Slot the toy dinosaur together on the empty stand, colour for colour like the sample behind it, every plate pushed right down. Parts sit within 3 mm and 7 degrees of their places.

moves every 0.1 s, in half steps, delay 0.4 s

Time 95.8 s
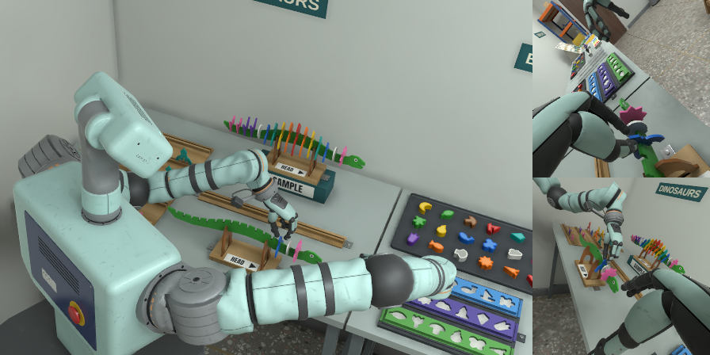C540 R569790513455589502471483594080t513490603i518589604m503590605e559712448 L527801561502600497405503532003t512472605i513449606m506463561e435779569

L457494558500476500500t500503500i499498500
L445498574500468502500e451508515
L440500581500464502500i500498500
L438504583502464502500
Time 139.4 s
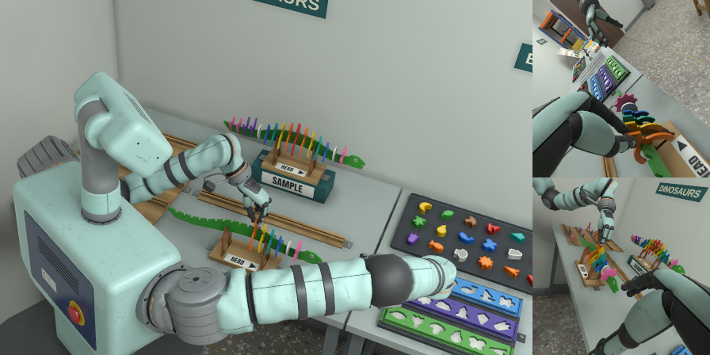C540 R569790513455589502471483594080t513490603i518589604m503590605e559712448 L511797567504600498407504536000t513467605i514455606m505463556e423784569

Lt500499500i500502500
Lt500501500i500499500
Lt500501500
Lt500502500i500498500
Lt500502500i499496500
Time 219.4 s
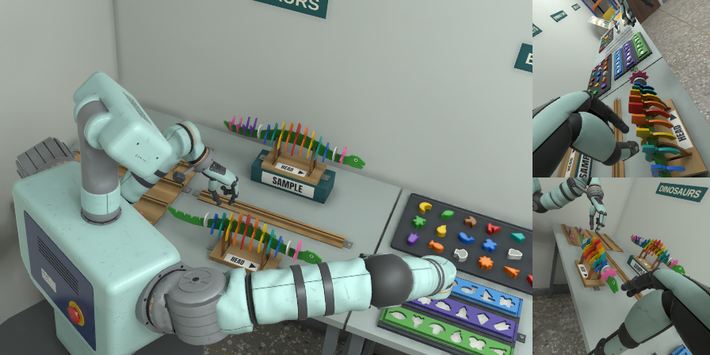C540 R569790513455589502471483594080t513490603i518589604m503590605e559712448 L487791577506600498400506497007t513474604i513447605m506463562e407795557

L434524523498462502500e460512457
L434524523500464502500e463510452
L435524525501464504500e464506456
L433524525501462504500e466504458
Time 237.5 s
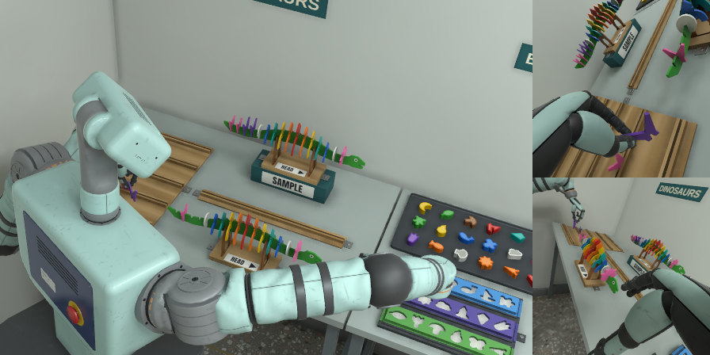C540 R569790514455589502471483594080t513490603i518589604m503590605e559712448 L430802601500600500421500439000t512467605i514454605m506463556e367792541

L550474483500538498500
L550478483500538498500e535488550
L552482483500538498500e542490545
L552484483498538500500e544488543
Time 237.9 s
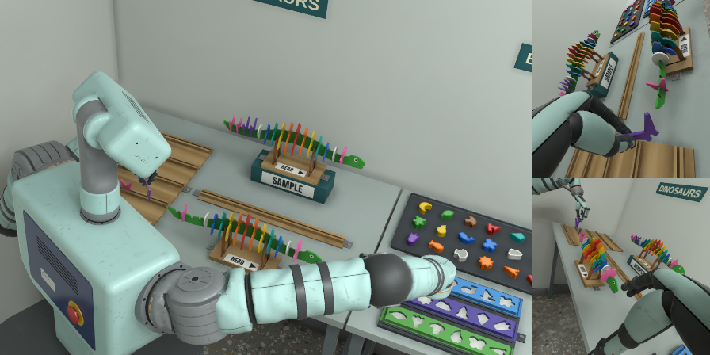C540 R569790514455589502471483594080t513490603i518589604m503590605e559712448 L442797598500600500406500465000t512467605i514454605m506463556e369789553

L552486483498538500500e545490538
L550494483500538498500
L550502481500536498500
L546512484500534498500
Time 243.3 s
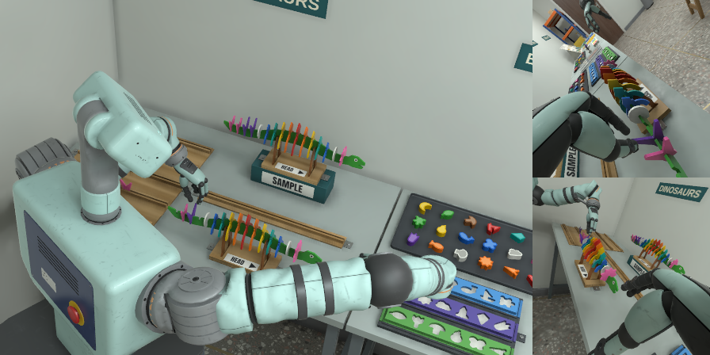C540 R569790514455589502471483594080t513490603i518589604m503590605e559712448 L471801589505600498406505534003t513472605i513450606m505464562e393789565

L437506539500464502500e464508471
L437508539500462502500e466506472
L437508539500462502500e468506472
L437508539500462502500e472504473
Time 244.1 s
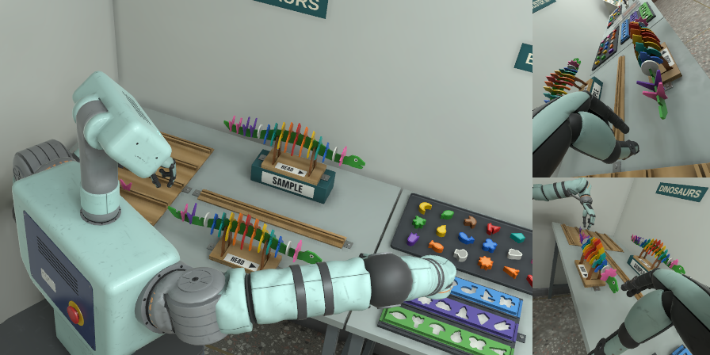C540 R569790514455589502471483594080t513490603i518589604m503590605e559712448 L449802604504600499401504488006t512474605i513447606m505464562e378790558

L437510539500464502500e489504481
L437510539500462502500e492502485
L437512539500462502500e496502486
L437512539501462504500e499504490
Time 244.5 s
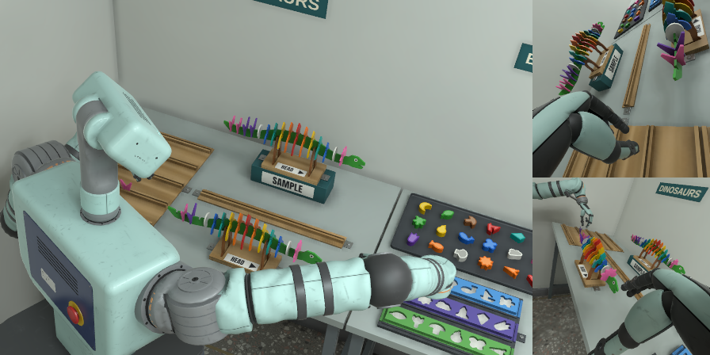C540 R569790514455589502471483594080t513490603i518589604m503590605e559712448 L433806614504600499410503457006t512474605i513447606m505464562e372791551

L437512541501462504500e501504494
L439512540500464502500
L439512538500464502500
L440514536500464502500
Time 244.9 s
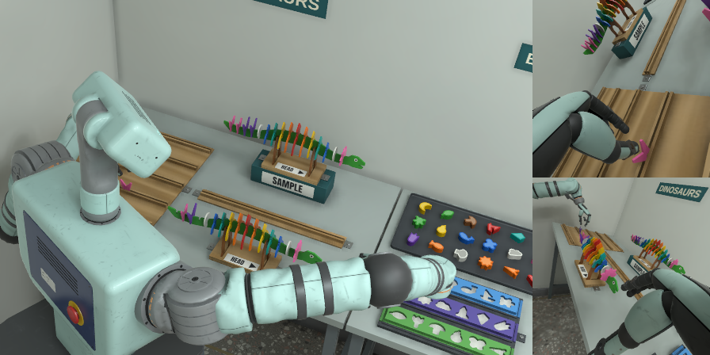C540 R569790514455589502471483594080t513490603i518589604m503590605e559712448 L419809623502600499426501433006t512474605i513447606m505464562e371792548

L448512531502468502500
L457510526502474502500
L470510518500482502500e513504504
L483508510500488502500
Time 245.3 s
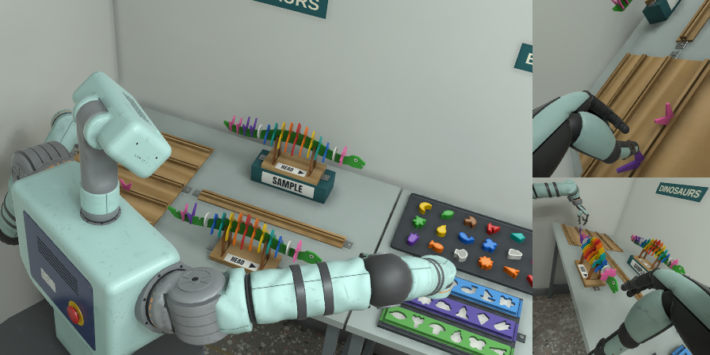C540 R569790514455589502471483594080t513490603i518589604m503590605e559712448 L406812631502600499445500417006t512474605i513447606m505464562e370792547

L492502503
L498498500
hold
hold
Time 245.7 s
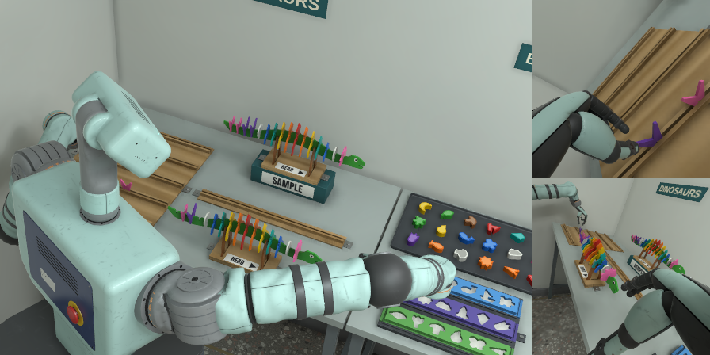C540 R569790514455589502471483594080t513490603i518589604m503590605e559712448 L398815636501600500461500408006t512474605i513447606m505464562e372792548

hold
L498504498
L498510498t500498499i500502499
L498518498t501494498i501506498
L498522498t500497500i500503500
L500520498t500496499i500503499
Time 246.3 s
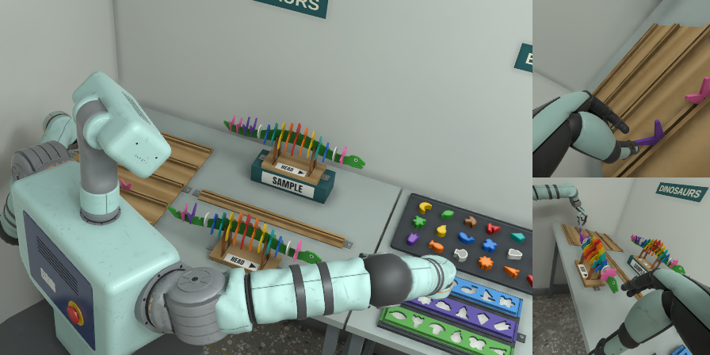C540 R569790514455589502471483594080t513490603i518589604m503590605e559712448 L398815637500600500461500408006t512474605i513447606m505464562e372792548

L500516498t500497499i500503499m500500498
Lt500501500i500499500m500500501
Lt500502501i500498501m500500501
Lt500501500i500499500m500500501
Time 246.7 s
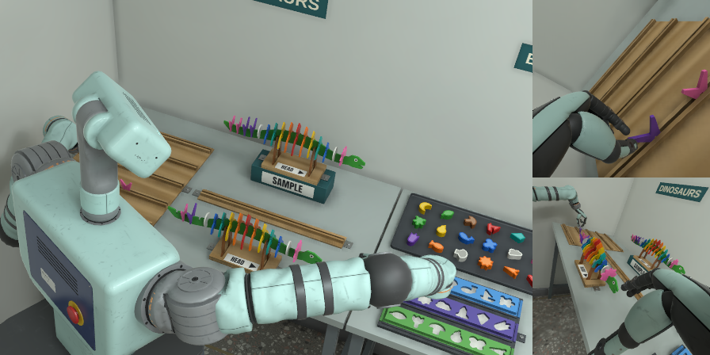C540 R569790514455589502471483594080t513490603i518589604m503590605e559712448 L397820637500600500461500408000t513470604i514451605m505464562e373793547

Lt500497499i500503499m500500498
Lt500499500i500501500m501500500
Lt500498501i500501501
Li500501501m500500501
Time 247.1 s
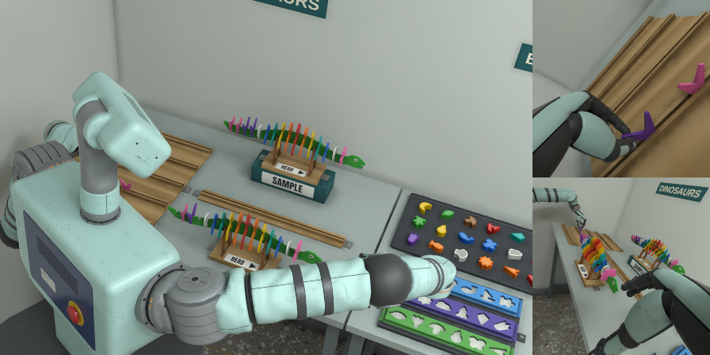C540 R569790514455589502471483594080t513490603i518589604m503590605e559712448 L397822637500600500461500408000t513470604i514451605m505464562e373793546

Lt500497501i500503501
Lt500495500i501504500
Lt500496500
Lt501496498i501505498m500500499
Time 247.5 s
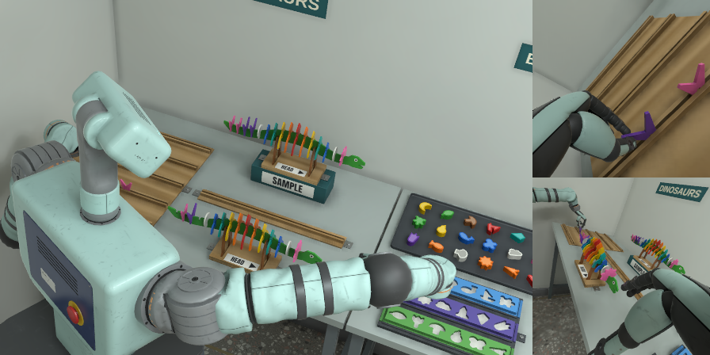C540 R569790514455589502471483594080t513490603i518589604m503590605e559712448 L397822637500600500461500408000t513469604i514452605m506464562e373793546

Lt501495497i501506497m500500497
Lt501492497i501508497
Lt500492498m500500497
L500498498i501507498m500500497
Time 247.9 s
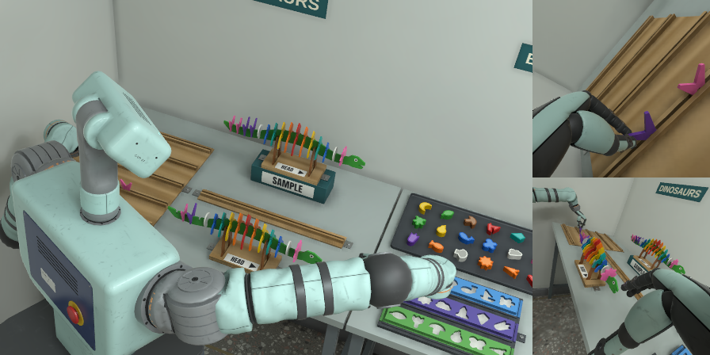C540 R569790514455589502471483594080t513490603i518589604m503590605e559712448 L397822637500600500461500408000t513467605i514453606m505464562e373793546

hold
hold
Lm500499498
L498490498
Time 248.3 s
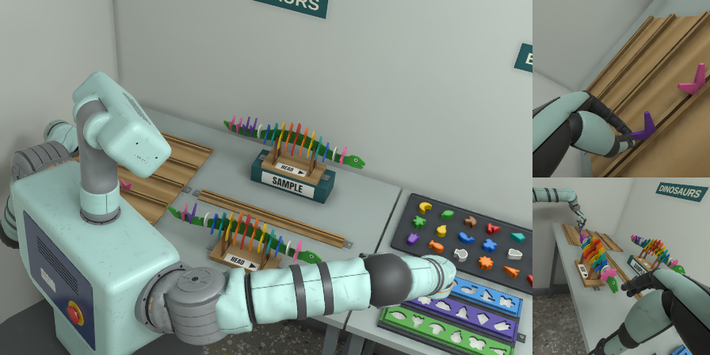C540 R569790514455589502471483594080t513490603i518589604m503590605e559712448 L397822637500600500461500408000t513466604i514454605m505464559e373793546

L498476498
L503464496500502500500
L515458490500508500500
L528454480500516500500
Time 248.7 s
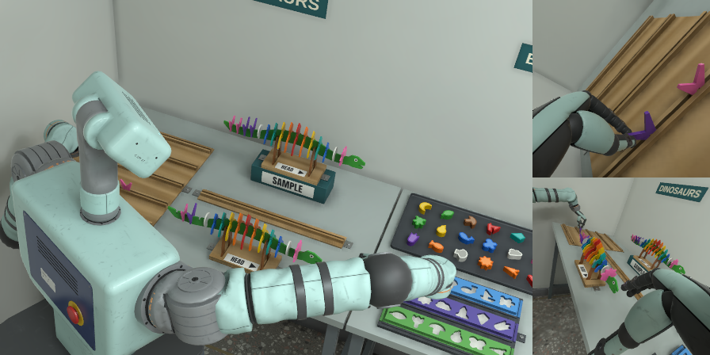C540 R569790514455589502471483594080t513490603i518589604m503590605e559712448 L397822636500600500461500408000t513466605i514454606m505463556e373793546

L544450470500526500500
L557450462500534500500e497494510
L565452457500536500500
L567456457500538498500
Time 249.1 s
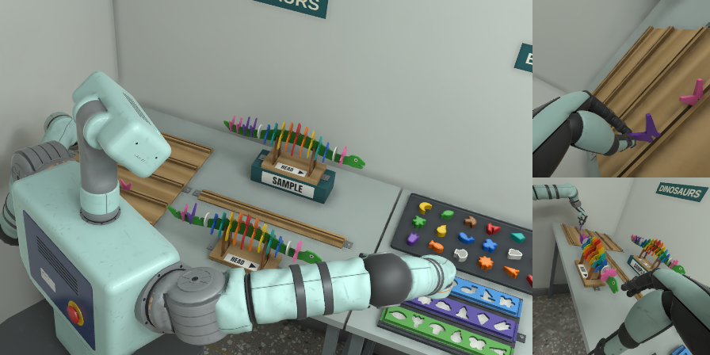C540 R569790514455589502471483594080t513490603i518589604m503590605e559712448 L400814635500600500457500409000t512466605i514454606m505462556e372792547

L569460455500540498500t502493498
L569462455500540500500e501490526
L567464457498538500500e508490529
L569468457498538498500e508488531
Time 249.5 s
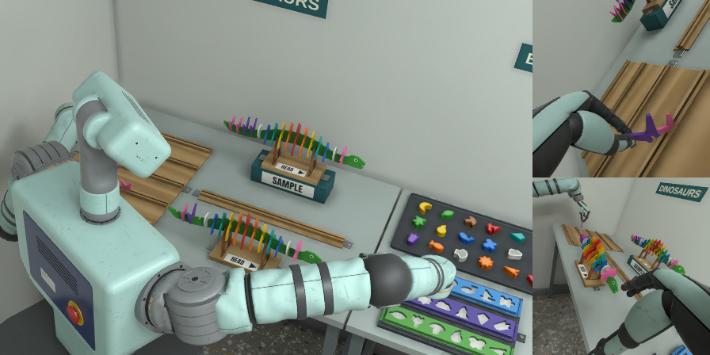C540 R569790514455589502471483594080t513490603i518589604m503590605e559712448 L413804627499600500436500423000t512466605i514454606m505462556e370791549

L569470455498540498500e512488533
L569472455498540498500
L569474457500538498500
L569476455500538498500e527490537
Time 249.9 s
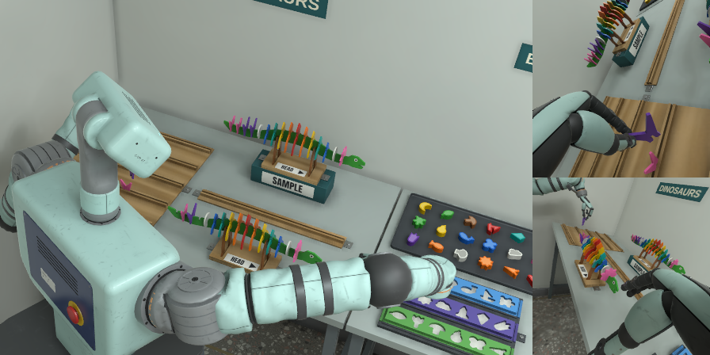C540 R569790514455589502471483594080t513490603i518589604m503590605e559712448 L430796616499600501415500448000t513466605i514454606m505462556e370787556

L567478455500540500500e535490536
L567482455500540500500e541492535
L569484455498538498500e545492532
L569490455498538498500e550496530
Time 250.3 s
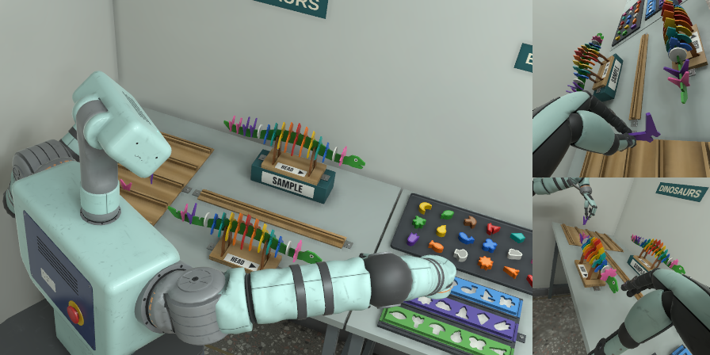C540 R569790514455589502471483594080t513490603i518589604m503590605e559712448 L443791608499600501404500471000t513466605i514454606m505462556e373785562

L569496457500538498500e556498525
L565506457500538498500e557502517
L561514458500536498500e559508506
L552526465500530498500e554514493
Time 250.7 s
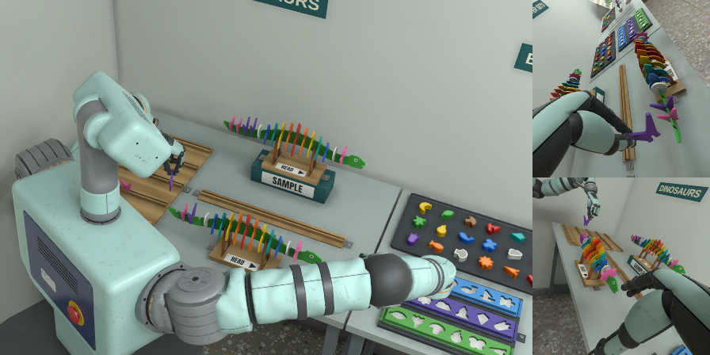C540 R569790514455589502471483594080t513490603i518589604m503590605e559712448 L460788597499600501400499504000t513466605i514454606m505462556e384783571

L537536475500522500500e540518483
L522536483500512500500
L509530491500506498500
L499518496
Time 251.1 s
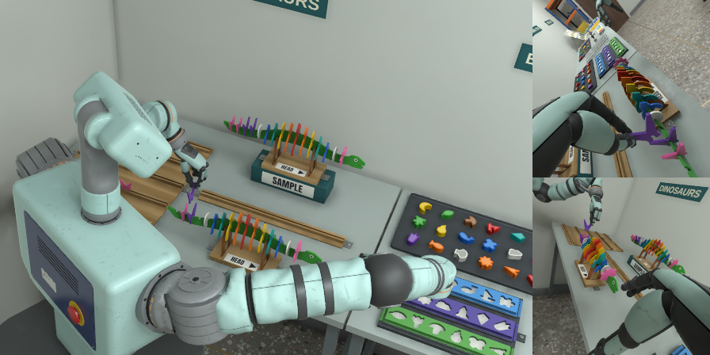C540 R569790514455589502471483594080t513490603i518589604m503590605e559712448 L473791589500600501404499528000t513466605i514454606m505462556e393784573

L498506498500500500500
hold
hold
hold
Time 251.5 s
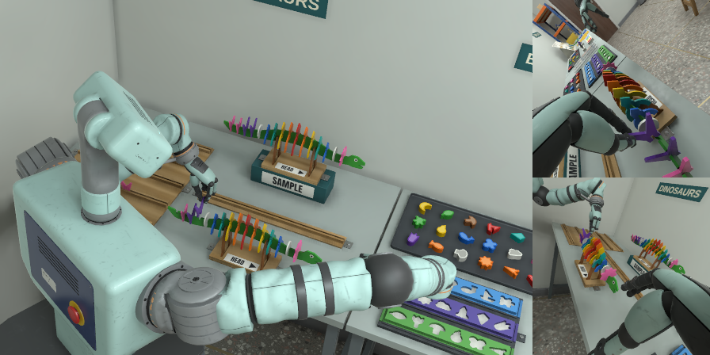C540 R569790514455589502471483594080t513490603i518589604m503590605e559712448 L477799586500600500407500537000t513466605i514454606m505462556e399787569

hold
L496498501497494496500
L496502503495490493500
L496508503
L498514500500498498500
L500514498
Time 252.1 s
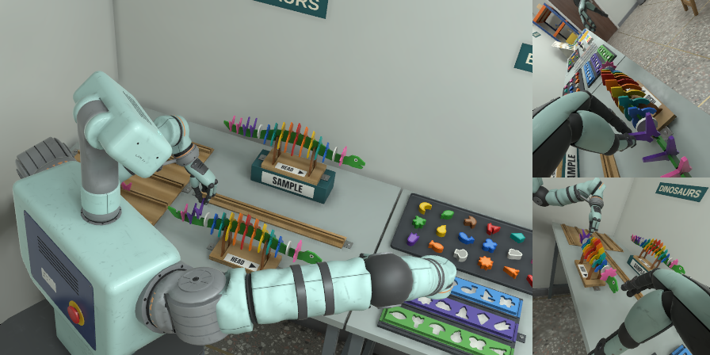C540 R569790514455589502471483594080t513490603i518589604m503590605e559712448 L477800586500600500407500536000t513466605i514454606m505462556e398788568

L500512498
L498508498t503493498
L498504500
hold
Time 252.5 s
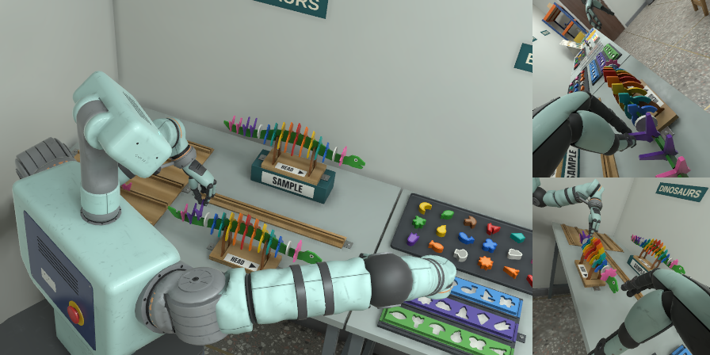C540 R569790514455589502471483594080t513490603i518589604m503590605e559712448 L477802587503600498405503532000t513466605i514454606m505462556e398790565

hold
L498496498
hold
hold
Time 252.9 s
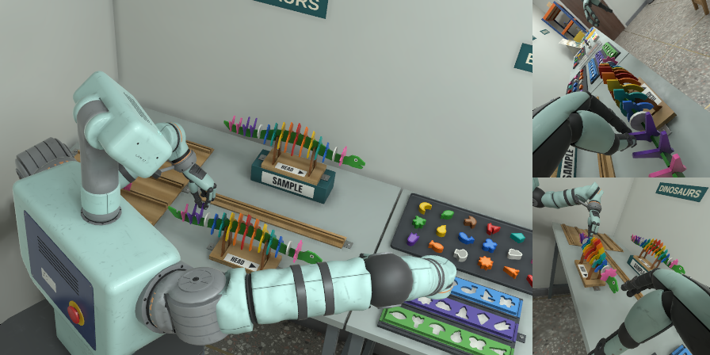C540 R569790514455589502471483594080t513490603i518589604m503590605e559712448 L477805587503600498405503532000t514466605i514454606m505462556e398791564

L498500498500508500500e508502497
L498504498502514498500
L498504498500510498500
L498502498
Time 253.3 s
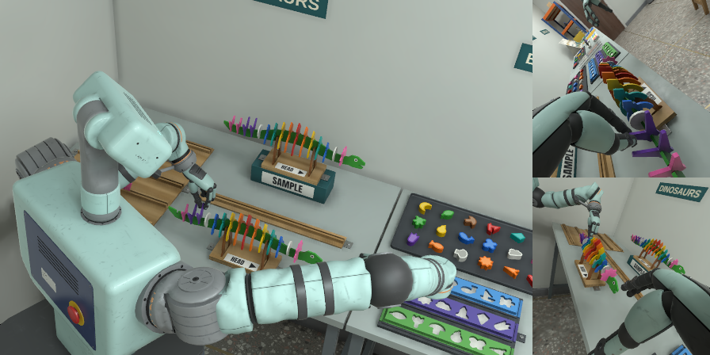C540 R569790514455589502471483594080t513490603i518589604m503590605e559712448 L477804587503600498405503532000t514466605i514454606m505462556e398791564

hold
L498498498
hold
hold
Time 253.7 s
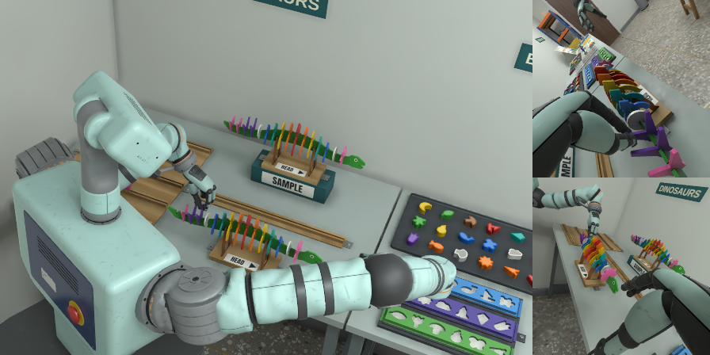C540 R569790514455589502471483594080t513490603i518589604m503590605e559712448 L477806587504600498408504538000t514466605i514454606m505462556e398791563

Lt500495498i500506498
Lt500498500i500502500
Lt500501500i500499500
Lt501501500i501499500
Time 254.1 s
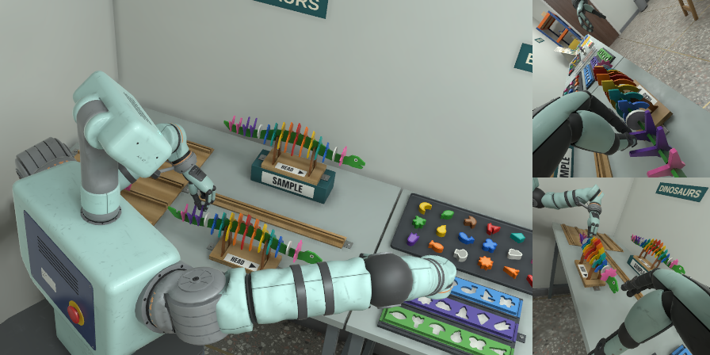C540 R569790514455589502471483594080t513490603i518589604m503590605e559712448 L477806587504600498408504539000t514466605i514454606m505462556e398791563

Lt500502499i500498499
Lt501502500i500497500
Lt500506500i499495500m500500501
Lt499504500i499497500m500501503
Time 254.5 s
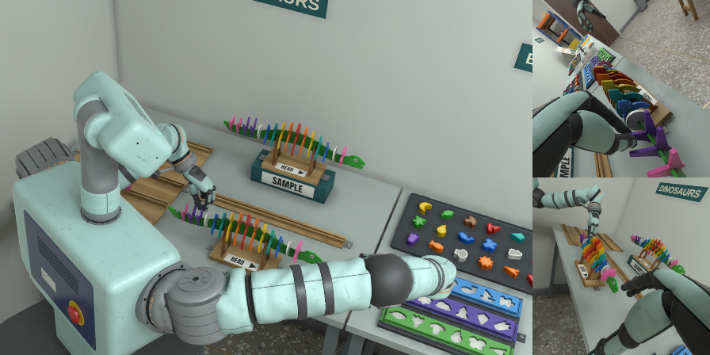C540 R569790514455589502471483594080t513490603i518589604m503590605e559712448 L477806587504600498408504539000t514467605i514453606m505462556e398791563

Li499499500
Lm500501503
L498494498m500501503
L498482498
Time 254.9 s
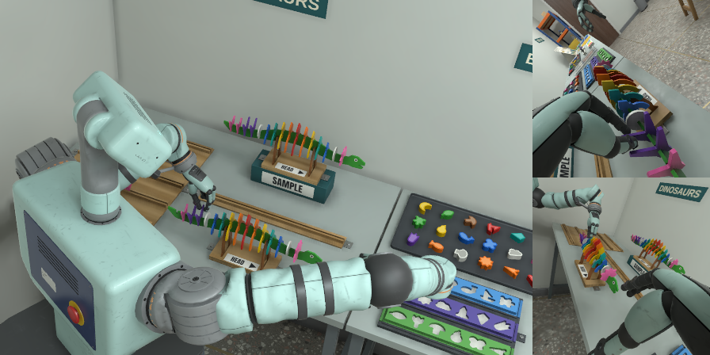C540 R569790514455589502471483594080t513490603i518589604m503590605e559712448 L477806587504600498408504539001t514470605i514450606m505462556e398791563

L498468500m500500502
L494464503500498500500
L489468506500494500500t500502500i500499500m500499501
L478478513500484500500i500498500m500499501
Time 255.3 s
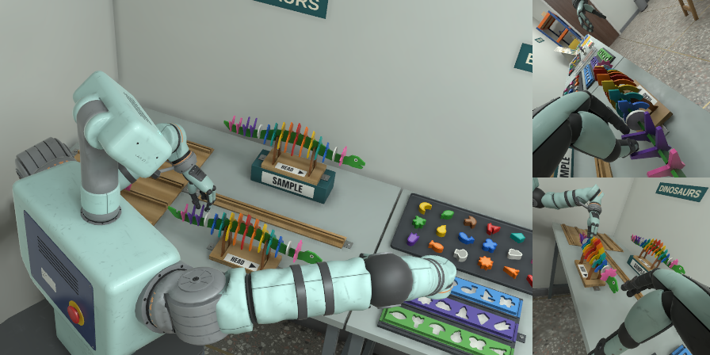C540 R569790514455589502471483594080t513490603i518589604m503590605e559712448 L477806587504600498408504539003t513472605i513449606m505464559e398791563

L466490521500474500500e477504491
L457500528500468500500m500500501e471510482
L452504531500464502500e467510478
L452508533500464502500e469508476
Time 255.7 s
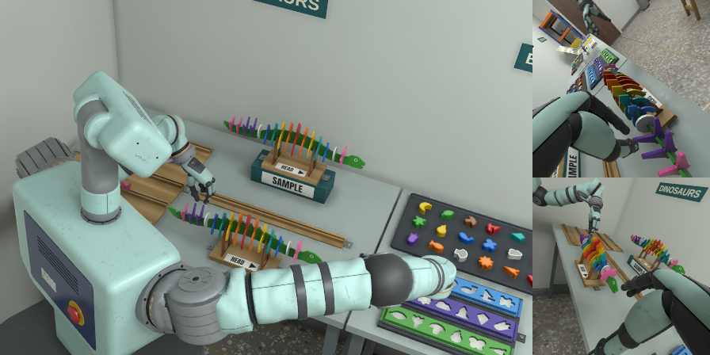C540 R569790514455589502471483594080t513490603i518589604m503590605e559712448 L476799587504600498407504537004t513472605i513449606m505464561e397788568

L452510533500464500500e472510473
L452510533500462500500e474510471
L450512533500462502500e476508473
L450512533500464502500e480508472
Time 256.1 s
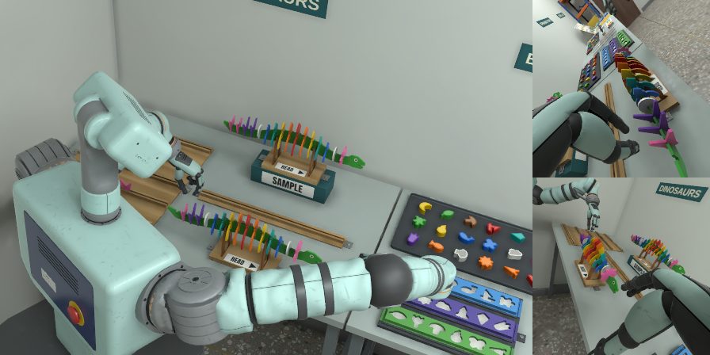C540 R569790514455589502471483594080t513490603i518589604m503590605e559712448 L467799593503600499401503514006t513474605i513447606m505463562e390790564

L452514531500464502500
L452514531500462502500
L452514533500462502500
L452512533500464500500e495510476
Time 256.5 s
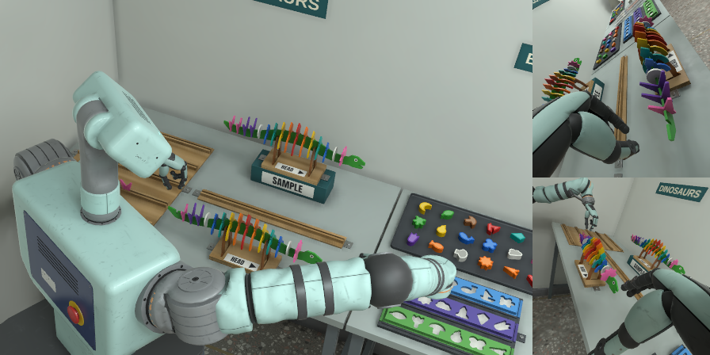C540 R569790514455589502471483594080t513490603i518589604m503590605e559712448 L455802602503600499402503482006t513474605i513447606m505463563e382792556

L452514531500464500500
L452514531500462502500
L452514533500462502500
L452516533500464502500
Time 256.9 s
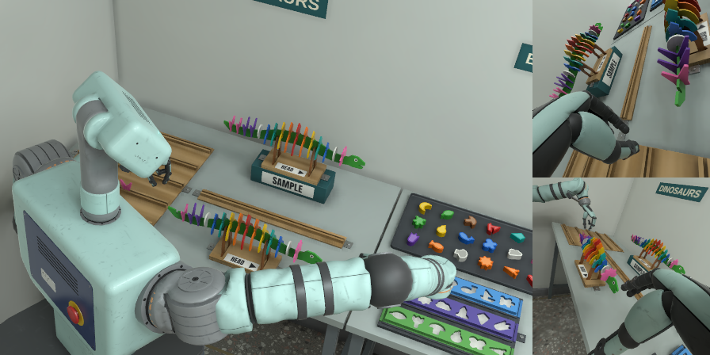C540 R569790514455589502471483594080t513490603i518589604m503590605e559712448 L446805609502600499409502457006t513474605i513447606m505463563e379793552

L452516533502464502500e508508485
L452516531502464502500e512508484
L454518530500464502500
L457518528500466502500
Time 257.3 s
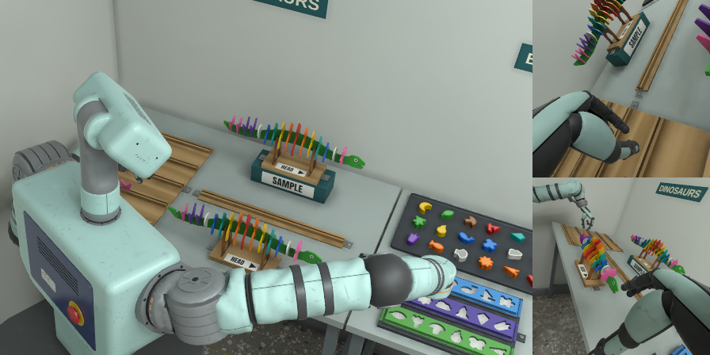C540 R569790514455589502471483594080t513490603i518589604m503590605e559712448 L435809616502600499425501433006t513474605i513447606m505463563e378795547

L465514523500472502500
L474512516500480502500
L483510510500488500500
hold
